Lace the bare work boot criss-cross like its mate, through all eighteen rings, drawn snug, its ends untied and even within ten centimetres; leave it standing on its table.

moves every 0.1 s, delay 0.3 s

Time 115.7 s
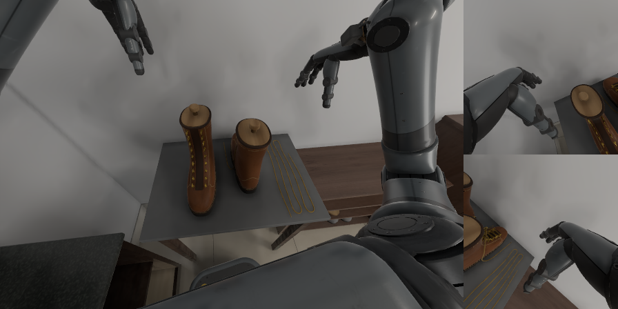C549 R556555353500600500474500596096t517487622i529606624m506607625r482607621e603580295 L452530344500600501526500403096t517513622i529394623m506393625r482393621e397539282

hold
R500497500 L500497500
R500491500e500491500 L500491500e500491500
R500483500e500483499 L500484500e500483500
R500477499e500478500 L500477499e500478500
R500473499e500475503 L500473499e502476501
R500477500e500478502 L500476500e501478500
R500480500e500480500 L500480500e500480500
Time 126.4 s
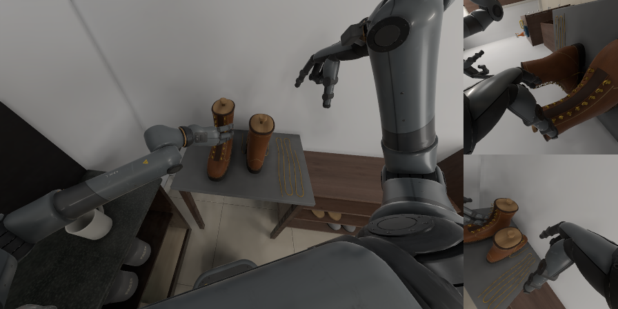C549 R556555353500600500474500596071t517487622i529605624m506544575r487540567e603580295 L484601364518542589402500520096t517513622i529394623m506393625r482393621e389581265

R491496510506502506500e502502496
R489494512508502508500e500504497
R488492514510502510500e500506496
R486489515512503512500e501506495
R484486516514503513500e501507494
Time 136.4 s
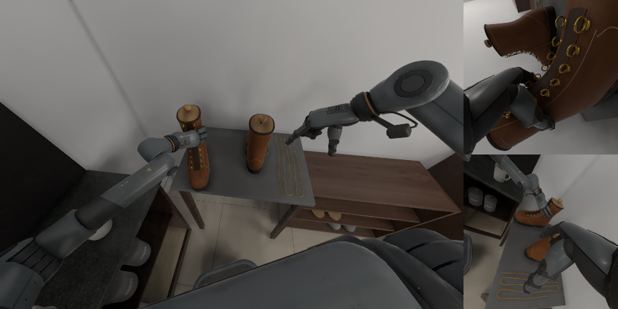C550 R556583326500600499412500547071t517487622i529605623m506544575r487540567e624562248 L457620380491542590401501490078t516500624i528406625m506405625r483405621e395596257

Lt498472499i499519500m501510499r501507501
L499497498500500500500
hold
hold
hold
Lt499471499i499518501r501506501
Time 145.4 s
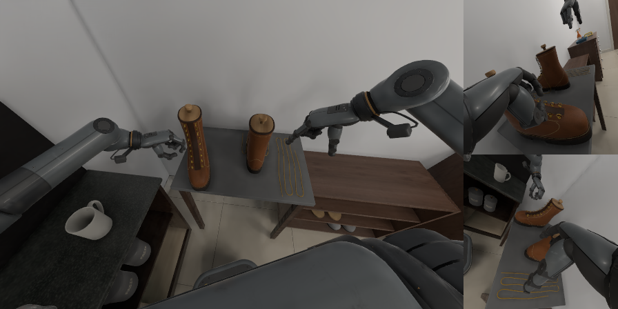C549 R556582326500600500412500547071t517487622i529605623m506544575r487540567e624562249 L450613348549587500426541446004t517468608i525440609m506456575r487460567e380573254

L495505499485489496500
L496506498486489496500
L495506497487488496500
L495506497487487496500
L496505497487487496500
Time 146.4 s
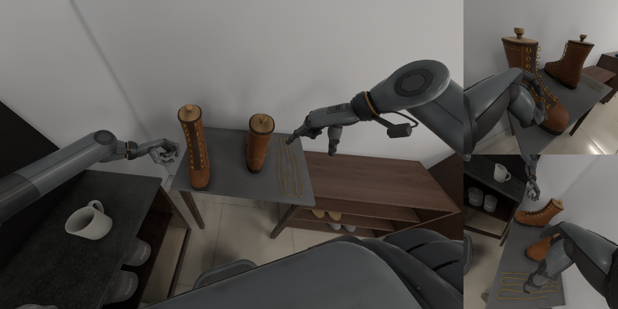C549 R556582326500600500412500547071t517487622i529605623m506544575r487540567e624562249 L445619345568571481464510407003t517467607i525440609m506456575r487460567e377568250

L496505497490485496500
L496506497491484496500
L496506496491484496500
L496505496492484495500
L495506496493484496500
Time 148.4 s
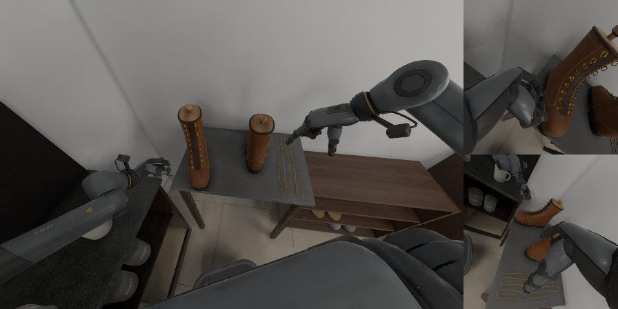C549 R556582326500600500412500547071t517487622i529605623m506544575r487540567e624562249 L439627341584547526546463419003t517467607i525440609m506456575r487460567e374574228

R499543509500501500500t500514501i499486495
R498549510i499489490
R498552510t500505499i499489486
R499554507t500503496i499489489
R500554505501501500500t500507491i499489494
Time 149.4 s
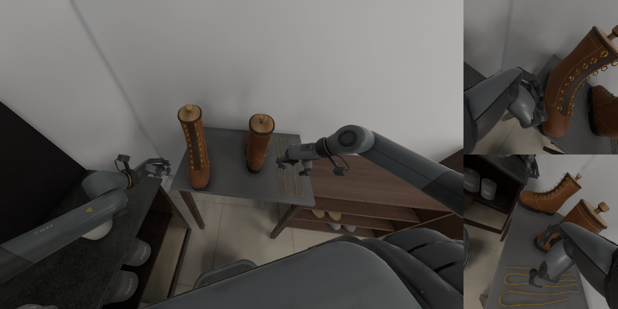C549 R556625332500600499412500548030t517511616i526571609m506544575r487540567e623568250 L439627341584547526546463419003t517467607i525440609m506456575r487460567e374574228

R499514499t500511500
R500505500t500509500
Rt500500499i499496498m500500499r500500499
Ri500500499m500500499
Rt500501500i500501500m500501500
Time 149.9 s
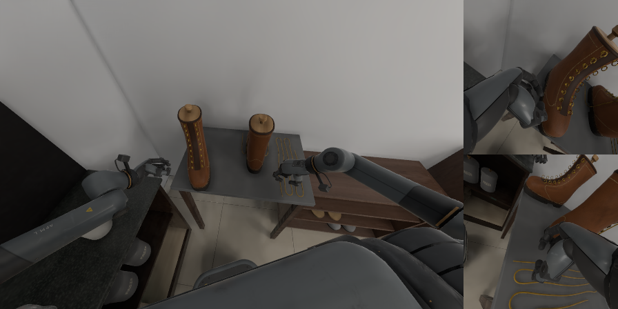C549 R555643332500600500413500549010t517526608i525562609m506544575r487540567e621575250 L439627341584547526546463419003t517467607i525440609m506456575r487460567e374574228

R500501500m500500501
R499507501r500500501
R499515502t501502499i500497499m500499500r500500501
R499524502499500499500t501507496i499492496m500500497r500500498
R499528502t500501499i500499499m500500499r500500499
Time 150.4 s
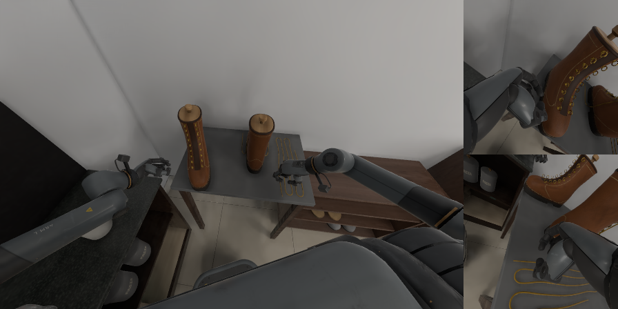C549 R556644332500600500413500549007t517529608i525561609m506544575r487540566e621576250 L439627341584547526545463419003t517467607i525440609m506456575r487460567e374574229

R499523501t499500501i500503501r500500501
R500515500m500500502r500500501
R500507499m500500501r500500501
R500502500
hold
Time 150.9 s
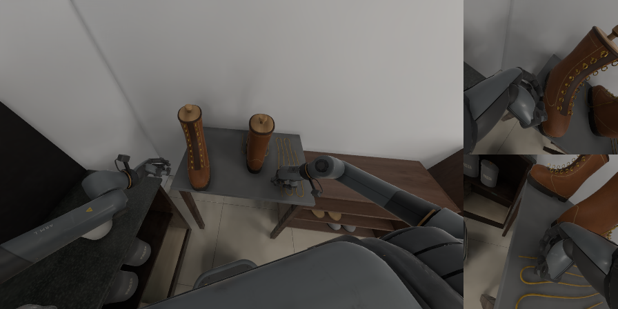C549 R555655333501600499413501549002t518533606i525558607m506544574r487540566e618582252 L439627341584547526546463419003t517467607i525440609m506456575r487460567e374574228

hold
hold
R500501499
R500503499
R500505500
R500505500
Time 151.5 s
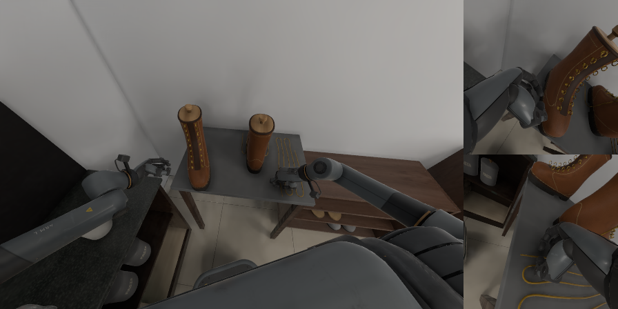C549 R555657333500600499413501549004t517532608i525561608m506544575r487540567e618583253 L439627341584547526545463419003t517467607i525440609m506456575r487460567e374574228

R500504500
R500504500
R500499500
R500499500t500499501
hold
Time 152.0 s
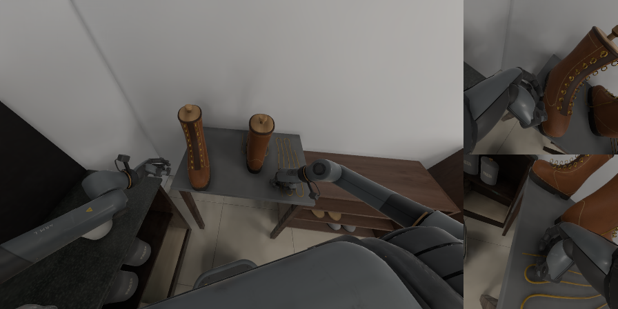C549 R555659333500600499413501549004t517532607i525561608m506544575r487540567e617584253 L439627341584547526545463419003t517467607i525440609m506456575r487460567e374574229

hold
hold
hold
Rt501500500
R500501500
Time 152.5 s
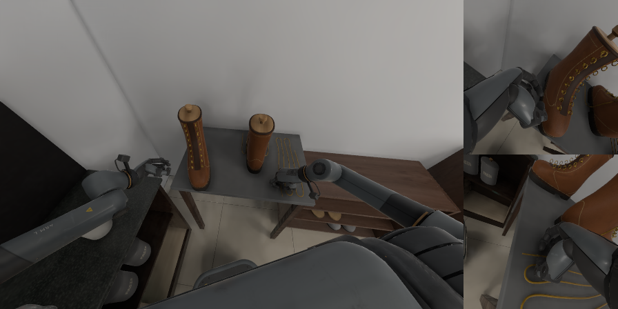C549 R555659333501600499413501549005t517531608i525561608m506544575r487540567e617584253 L439627341584547526545463419003t517467607i525440609m506456575r487460567e374574229

Rt500505500i499496501
hold
Ri500495500
Rt500503500i499495500
Rt500503500i499495500
R500501500i499495500
Rt500504500i499495499
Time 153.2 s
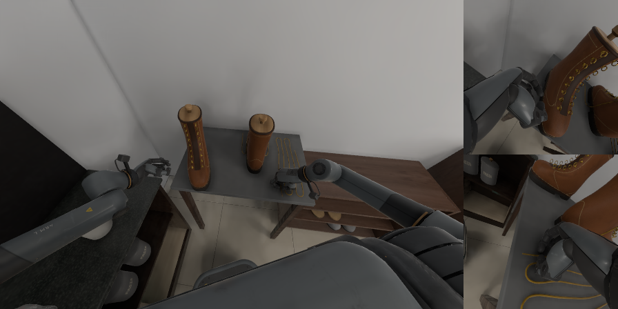C549 R555659333501600499413501549000t517535608i525557609m506544575r487540567e617584253 L439627341584547526545463419003t517467607i525440609m506456575r487460567e374574229

Rt500504500i499495499
Rt500504500
Rt500499500i500499500
Rt501503499i500497498m500500499r500500499
Rt501504498i500495497m500500497r500500497
Rt501505498
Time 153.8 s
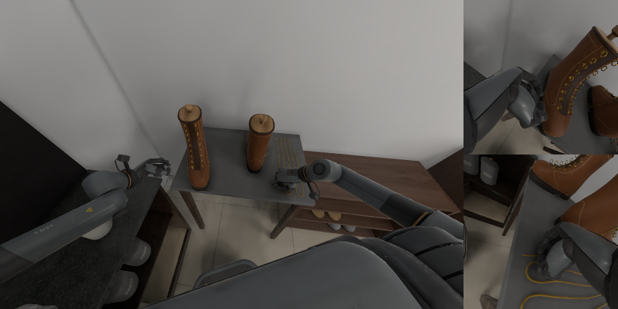C549 R555659333500600499413501549000t517538608i524550609m506544575r487540567e617584253 L439627341584547526545463419003t517467607i525440609m506456575r487460567e374574229

Rm500500497r500500497
Rm500500497r500500497
Rm500500497r500500497
Rm500500497r500500497
Rm500500497r500500497
Rm500500497r500501498
R500500500m500500497r500501498
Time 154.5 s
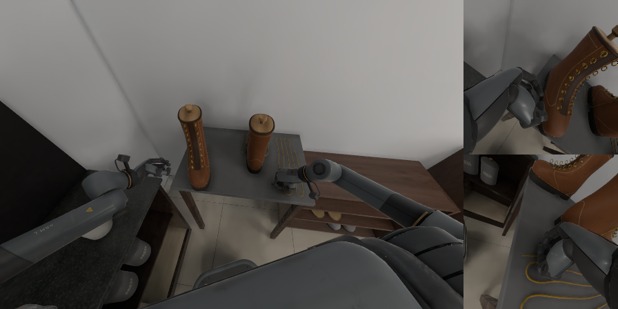C549 R555659333501600499413501549000t517538608i524550609m506544570r487540562e617584253 L439627341584547526545463419003t517467607i525440609m506456575r487460567e374574229

R500499500m500501498r500501499
R500496500r500501499
R500491500
R500487500
R501483500
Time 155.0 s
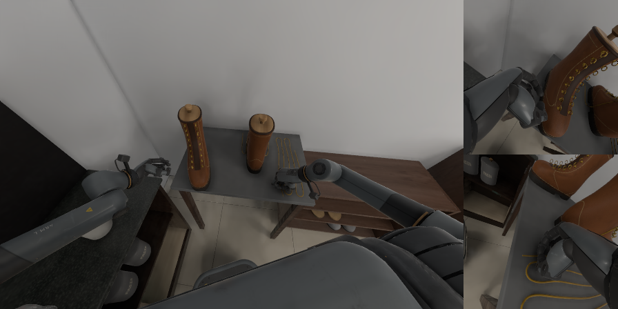C549 R555659333501600499413501549000t517538608i524550609m506544566r487541558e617584253 L439627341584547526545463419003t517467607i525440609m506456575r487460567e374574229

R500482500
R500486500
R500491500
hold
hold
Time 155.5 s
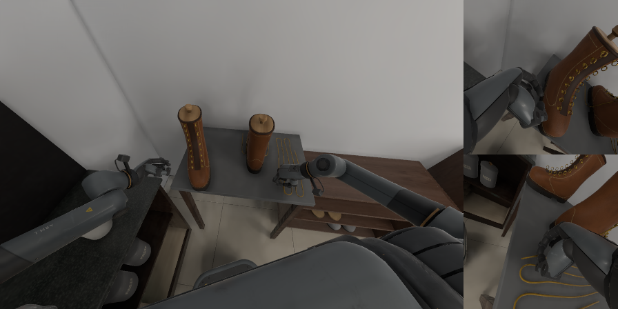C549 R555652333500600499413501549000t517538608i524550609m506545565r487542558e619579252 L439627341584547526545463419003t517467607i525440609m506456575r487460567e374574229

hold
hold
Re503488507
R500500500500499501500e507473515
R500500500e507465520
Re504466520
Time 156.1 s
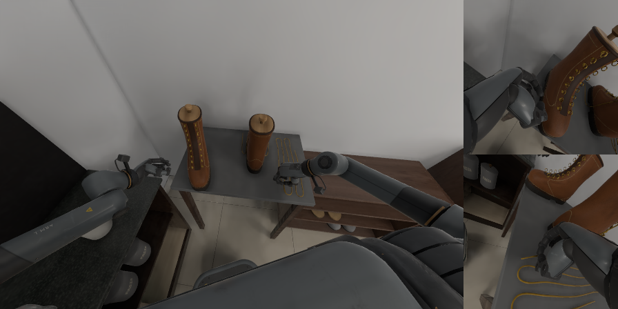C549 R555649333501600499413501549000t517538608i524550609m506545565r487542558e620578253 L439627341584547526545463419003t517467607i525440609m506456575r487460567e374574228

R499500500e501470519
Re499472519
Re498476517
Re497479513
R500500499500500500500e496483512
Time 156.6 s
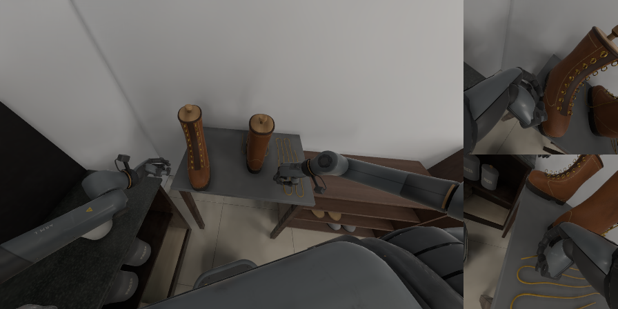C549 R555650333500600499413500549000t517538608i524550609m506545565r487542558e623561262 L439627341584547526545463419003t517467607i525440609m506456575r487460567e374574228

hold
hold
hold
hold
Re498493505
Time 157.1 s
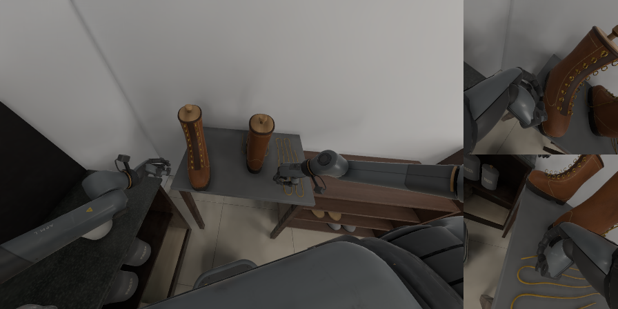C549 R555649333500600499413501549000t517538608i524550609m506545565r487542558e621551269 L439627341584547526545463419003t517467607i525440609m506456575r487460567e374574228

Re497488508
Re497487508
Re496488509
Re497489507
R500500500e497491506
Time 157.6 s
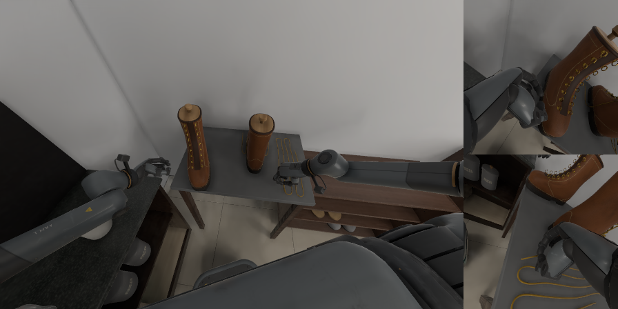C549 R555649333500600499413500549000t517538608i524550609m506545565r487542558e621548271 L439627341584547526546463419003t517467607i525440609m506456575r487460567e374574228

Re496493507
hold
R499500499e497494505
R500500499500499499500e496493507
Re497494505
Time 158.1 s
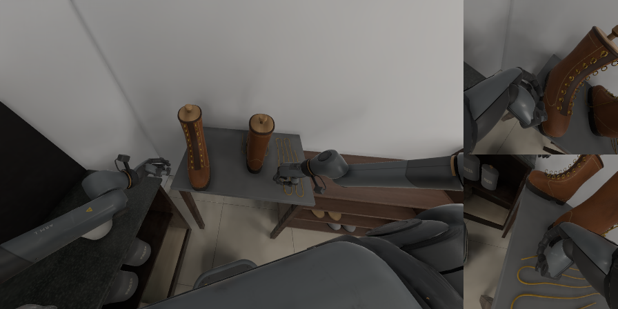C549 R555649333500600499413500549000t517538608i524550609m506545565r487542558e619543275 L439627341584547526545463419003t517467607i525440609m506456575r487460567e374574228

hold
Re498496503
hold
Re497495504
hold
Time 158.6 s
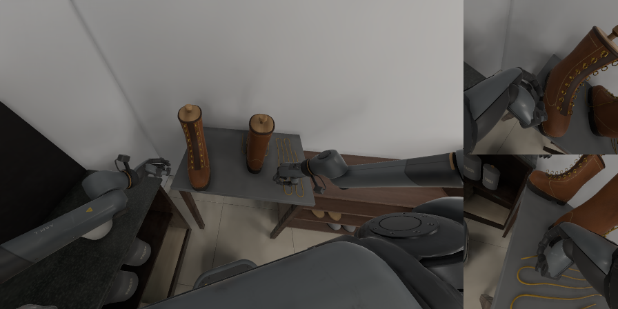C549 R555649333500600499413501549000t517538608i524550609m506545565r487542558e618540277 L439627341584547526545463419003t517467607i525440609m506456575r487460567e374574228

R499500500500500500500e497495504
R501501498e497495504
R500499500e498494502
Re498495502
hold
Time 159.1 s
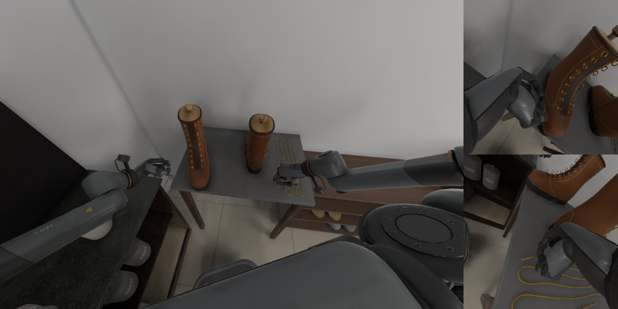C549 R555649333500600499413500549000t517538608i524550609m506545565r487542558e617538279 L439627341584547526545463419003t517467607i525440609m506456575r487460567e374574228

hold
Re497496504
hold
R500499500500500499500
hold
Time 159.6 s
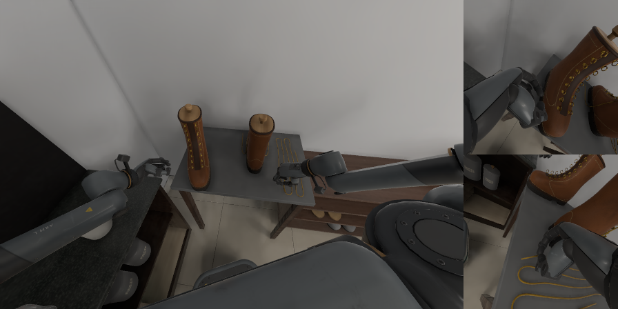C549 R555649333500600499413500549000t517538608i524550609m506545565r487542558e616536280 L439627341584547526545463419003t517467607i525440609m506456575r487460567e374574228

R500500500
hold
hold
R502495500
R505489498
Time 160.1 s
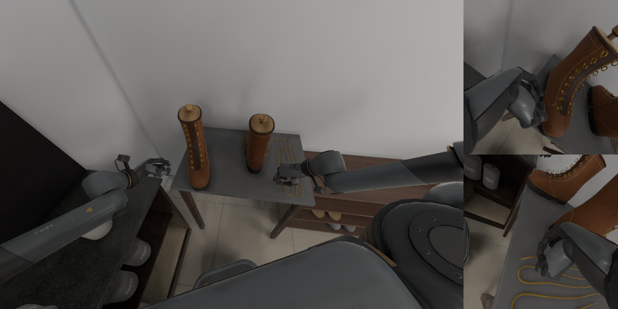C549 R555649333500600499413501549000t517538608i524550609m506545565r487542558e615534281 L439627341584547526545463419003t517467607i525440609m506456575r487460567e374574229

R506481497501499501500
R509477494500498502500
R510475493500496503500
R508475493500492504500e506498472
R505474494501488506500e503496480
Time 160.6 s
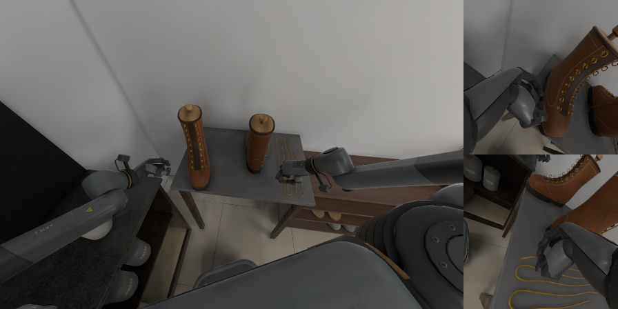C549 R557643332500600500412500548000t517538608i524550609m506545565r487542558e616533276 L439627341584547526545463419003t517467607i525440609m506456575r487460567e374574228

R502476495502486509500e501496487
R500476496503485511500e500496491
R500477496503486512500e500496493
R499478496503487513500e500496496
R498479495504488514500e499496500
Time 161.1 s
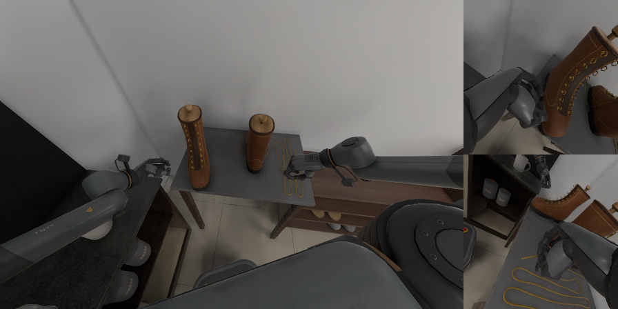C549 R560630329488599502406488531000t517538608i524550609m506545565r487542558e619532263 L439627341584547526545463419003t517467607i525440609m506456575r487460567e374574229

R496482495505489515500e499496502
R492487494505490515500
R487492493505491516500
R483496492505493517500
R481499491505495517500
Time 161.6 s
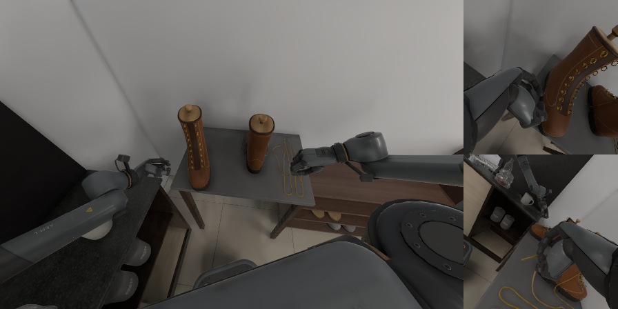C549 R558618327462592506408462507000t517538608i524550609m506545565r487542558e619530261 L439627341584547526545463419003t517467607i525440609m506456575r487460567e374574229

R479501489505497518500
R477502489505499518500
R477502490505501518500
R477502490505503518500
R477502491505505517500e498514519
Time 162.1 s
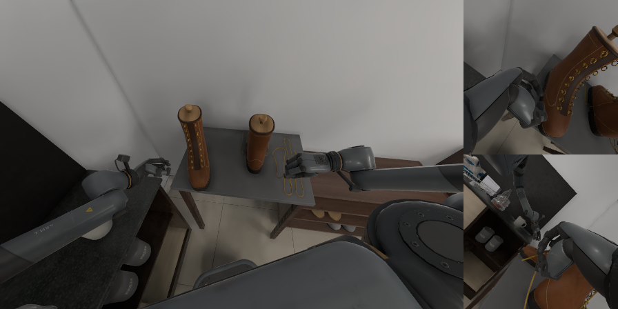C549 R547616322434575510425434493000t517539608i524550609m506545565r487542558e618532267 L439627341584547526546463419003t517467607i525440609m506456575r487460567e374574229

R477502493504506517500
R476502495503508516500
R475501498503510515500
R475502499502512514500
R475501500501513513500
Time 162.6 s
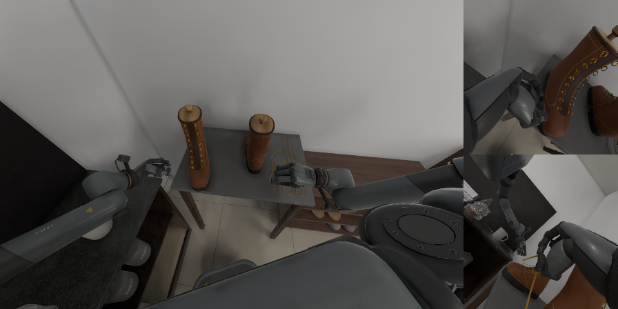C549 R534616319415548523449415491000t517539608i524550609m506545565r487542558e617538279 L439627341584547526546463419003t517467607i525440609m506456575r487460567e374574229

R475500500500514512500
R475500501499516510500
R475500501498517509500e488526517
R475500500497517508500
R475499500496517506500
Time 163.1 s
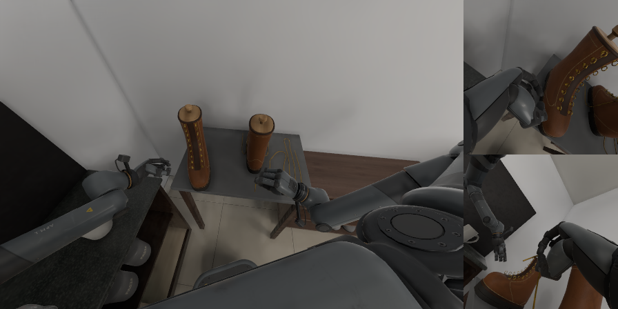C549 R520617320415526545470405499000t517539608i524550609m506545565r487542558e613551289 L439627341584547526546463419003t517467607i525440609m506456575r487460567e374574228

R476499501495517504500
R476499501494517503500
R477499502493517503500
R478499504492517501500e481525511
R479500506490516500500
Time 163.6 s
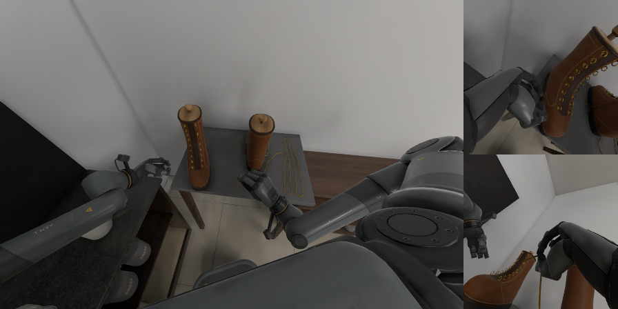C549 R507616322431521569483402513000t517539608i524550609m506545565r487542558e607565297 L439627341584547526546463419003t517467607i525440609m506456575r487460567e374574228

R480500508489515499500
R482501511489515498500
R484502513488515497500
R485502515487514496500
R485502515486512496500
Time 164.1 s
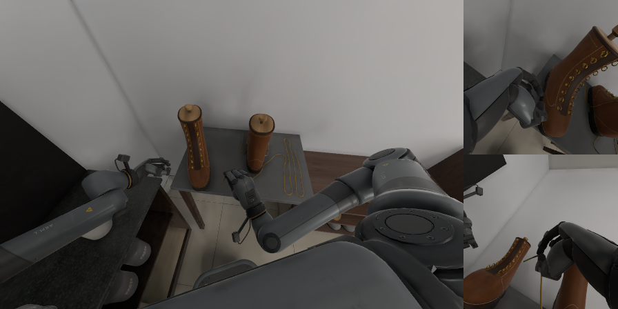C549 R497617326454534582491406534000t517539608i524550609m506545565r487542558e597578302 L439627341584547526546463419003t517467607i525440609m506456575r487460567e374574228

R486502515486511496500e479507510 L501501500
R486502516485510495500e479506509 L503503501
R486502516484509495500e484512502 L506507503
R486502516484508494500e487520494 L510512504
R487502516483507494500e487524489 L512514505
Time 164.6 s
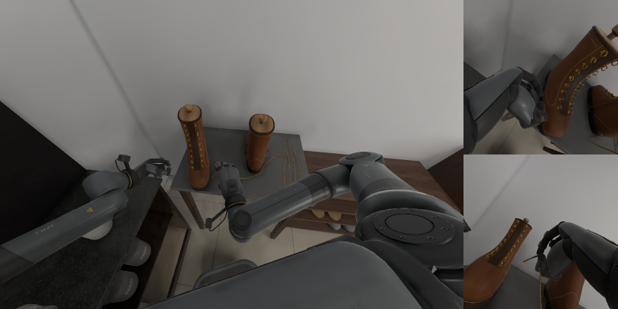C549 R489620334477557579496418557000t517539608i524550609m506545565r487542558e586586307 L439627341584547526545463419003t517467607i525440609m506456575r487460567e374574229

R487502516483506495500e485524488 L510513504500499500500
R487503516483505496500e482523489 L508509503
R486504514485504496500e479520491 L503504502
R484504511488502497500e477516494 L501501501
R481505506493501498500e476515493
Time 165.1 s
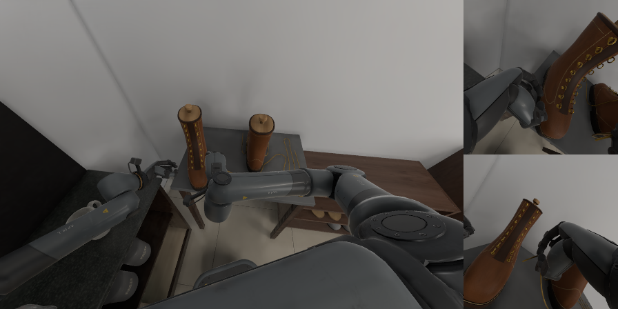C549 R482622342493581559499441581000t517539608i524550609m506545565r487542558e577597304 L444634343584547526546462419003t517467607i525440609m506456575r487460567e377582231

R480506502497501499500e477516490
R482506500e480516487
R485505499e484514487 L500500499
R491503499e490511489
R496500500e496507492
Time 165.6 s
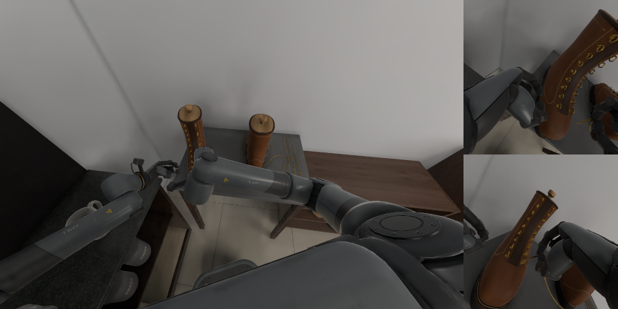C549 R472625345499589545500455589000t517539608i524550609m506545565r487542558e565606299 L445634344584547526546462420003t517467607i525440609m506456575r487460567e378584231

hold
R500500500
hold
hold
hold
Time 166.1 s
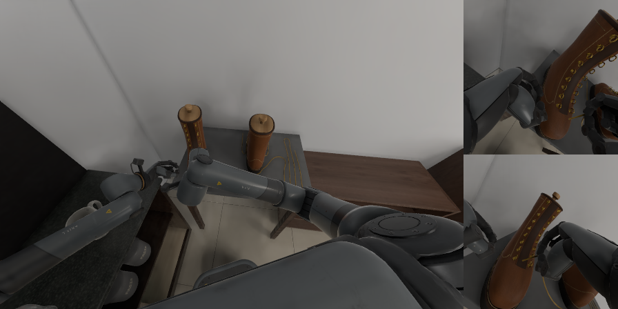C549 R469626345498589545500455589000t517539608i524550609m506545565r487542558e559611295 L445634343584547526546463420003t517467607i525440609m506456575r487460567e378584231

hold
R501500500499502502500e498504494
R502501501499505504500e496509488
R503503502498509507500e492513481 L500500500
R505504503498512509500e489516475
R506505504497513510500e487515473
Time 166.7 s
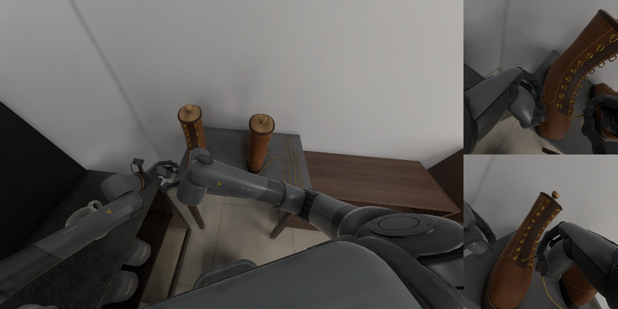C549 R469627345497589545502455589000t517539608i524550609m506545565r487542558e559612294 L445634343584547526546462420003t517467607i525440609m506456575r487460567e378584231

R506505504497514511500
R505505504497515511500
R505506504498514510500
R503507503498510507500
R501507503499507505500
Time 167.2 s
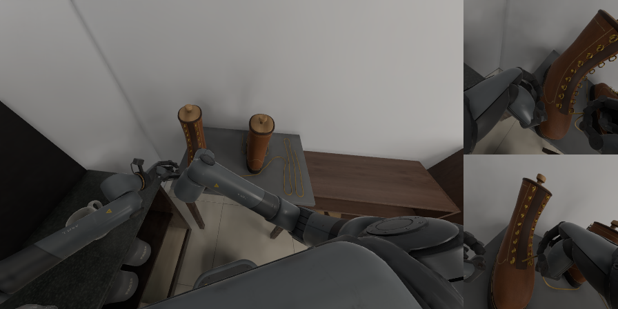C549 R471629347491590542531463587000t517539608i524550609m506545565r487542558e553619282 L445634343584547526546463420003t517467607i525440609m506456575r487460567e378584231

R500507502
R499506502500501501500
R498505501
hold
hold
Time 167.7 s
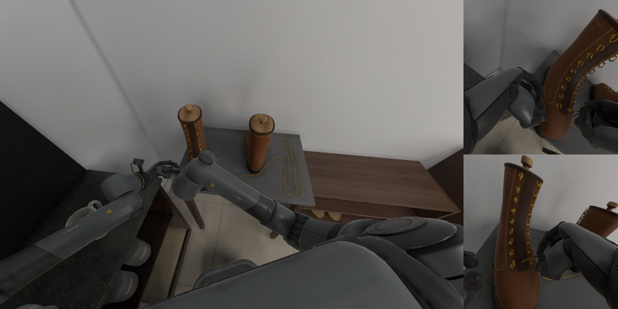C549 R472633348488590541547469582000t517539608i524550609m506545565r487542558e549621278 L445634343584547526546462420003t517467607i525440609m506456575r487460567e378584231

R500500500
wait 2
R499500501497500498500 L500500500502502501500
R498500501495501497500 L500500501505504501500
R495500501493501495500 L500501501509506502500
R494501501492502494500 L500502501512509502500
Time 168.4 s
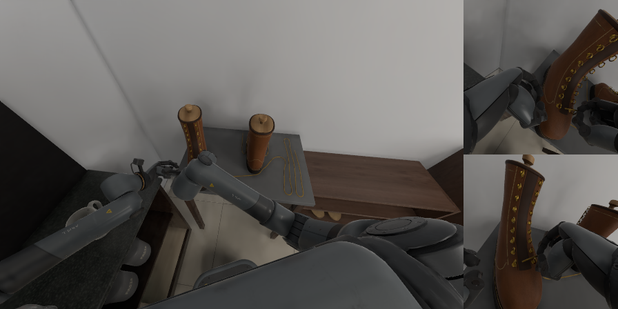C549 R472634349488590541547469583000t517539608i524550609m506545565r487542558e549621278 L445634343584547526546462420003t517467607i525440609m506456575r487460567e378584231

R494501501494501496500 L500501502514511502500
R495501500496501498500 L500501503515511502500
R497501500 L501501502515511502500
R497502499 L501500502515511502500
R496503499 L501501502515511502500
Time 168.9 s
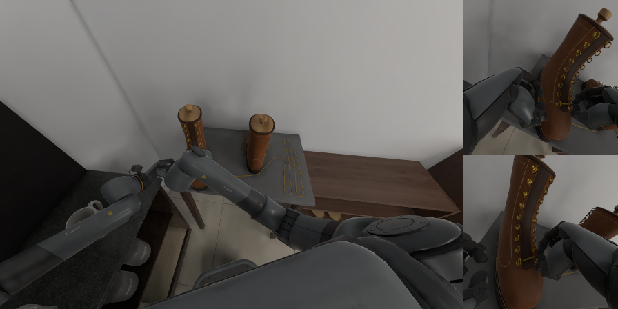C549 R470634349496595530546475585000t517539608i524550609m506545565r487542558e542619281 L445635344586545523535480409003t517467607i525440609m506456575r487460567e378584231

R495503499500499501500 L501501503514511502500
R494504499500499502500 L500501503513510501500
R494503499500499502500 L500501502511509501500
R494503499499499502500t501504498 L501501501507506501500
R494503498499499503500t501503498i500497497m500500501r500500501 L500500501504503501500
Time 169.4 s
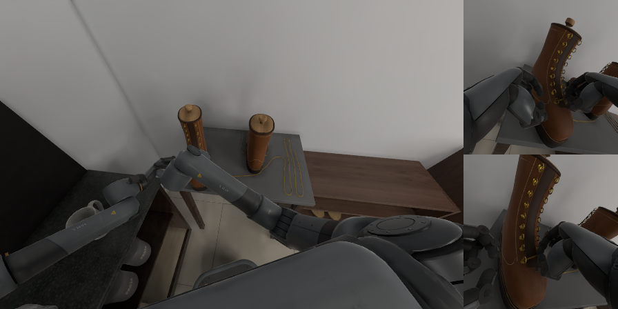C549 R467635349496596529547476585000t517539608i524550609m506545565r487542558e540619281 L445635345589543517515508401003t517467607i525440609m506456575r487460567e378583237

R494503498500500503500
R494502499500500502500m500499502
R496501500i500496498r500500501
R498500500500499501500t501504499
hold
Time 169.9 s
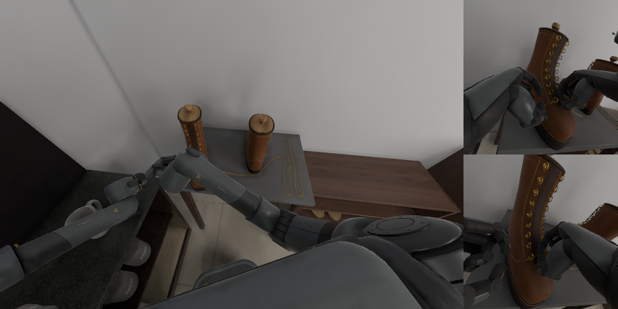C549 R464637348491595528547479586000t517539608i524550609m506545566r487542559e538619280 L445635346589543513505520402003t517467607i525440609m506456575r487460567e379583241

R500500500500500500500
Rt501504498
Rm500500499
Ri500496497 L501500500
Rr500500499 L504500501501502500500t501498499i500502499m500500498r500500499
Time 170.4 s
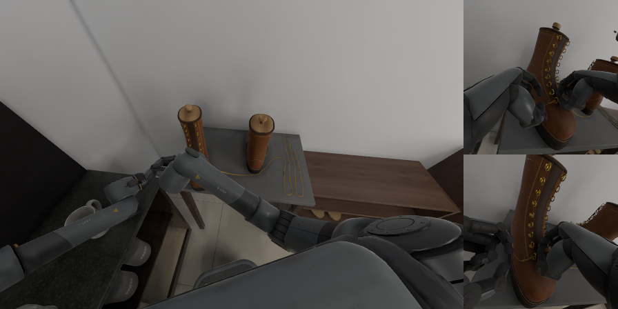C549 R463638348490595528546480586000t517539608i524550609m506544567r487542560e538619280 L445635346589543513505520402003t517467607i525440609m506456575r487460567e379583241

L509500502503503501500t500499500i500501500m500500499
L514502503504504501500t500498499i500502499
Ri500495497m500501499 L517504503504505501500t500500501i500500501m500500501
L514504503
L512503502501502501500r500500501
Rr500500499 L507503500
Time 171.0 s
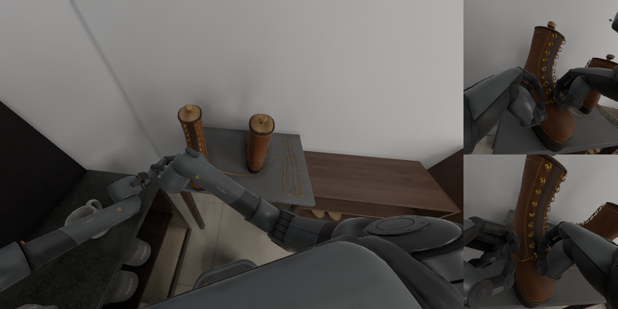C549 R463637348490595528546480586000t517539608i524550609m506544566r487542559e538619280 L449636346590543511501523403001t517466607i525441609m506456574r487460566e380584243

L504502500
hold
L501500500
hold
hold
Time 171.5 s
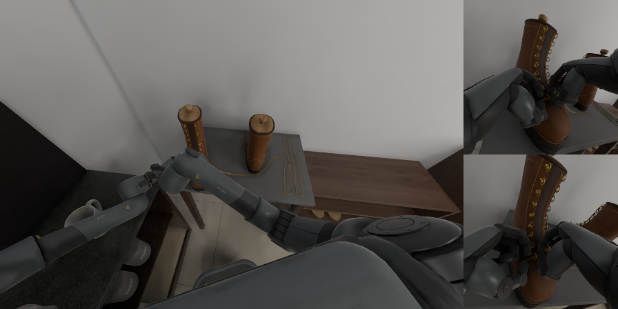C549 R463637348490595528546480586000t517539608i524550609m506545565r487542558e538619280 L454638347589544509497526403001t517466608i525441609m506456575r487460567e382586246

hold
Lt500497500i500503500
Lt500495500i500506500
hold
Lt500496499i500506499
Lt500496500i500506499
Rt501505498
